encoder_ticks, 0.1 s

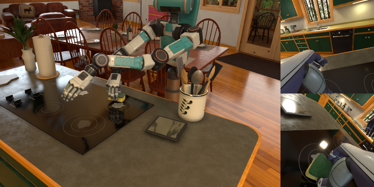R joints 56 12 -61 88 43 -69 18, 546 113 39, -1 3 -100, 71 71 2, 42, tips 17 15 123, 21 74 123, 4 71 123, -12 68 120, -28 67 108. L joints 75 13 -44 39 30 -52 60, 833 173 158, 33 -35 -87, -84 -53 -10, 86, tips 15 3 122, 21 -98 121, 4 -98 123, -12 -99 119, -28 -97 101. Torso joints 447. Camera 1112 1201 650, -50 -75 -44, -83 56 1
2686,2184,1353,3053,2538,1267,2254,42,17,15,123,21,74,123,4,71,123,-12,68,120,-28,67,108,2902,2199,1543,2489,2385,1457,2730,86,15,3,122,21,-98,121,4,-98,123,-12,-99,119,-28,-97,101,447

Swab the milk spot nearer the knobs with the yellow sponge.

2705,2219,1381,3039,2591,1268,2201,27,15,24,122,21,70,123,4,68,122,-13,65,120,-27,66,108,2901,2201,1543,2493,2384,1455,2731,86,15,3,122,21,-98,121,4,-98,123,-12,-98,119,-28,-97,101,447
